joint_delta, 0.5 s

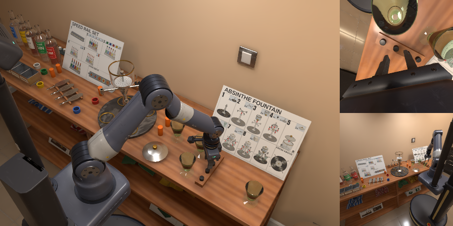R joints 37 51 81 0 48 9, 456 -294 95, 0 0 -100, 71 70 0, 42. Torso joints 539. Base. Camera -369 -670 1290, 58 41 -71, 58 -82 0

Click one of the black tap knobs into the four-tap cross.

R500520501500479500500 B500500500
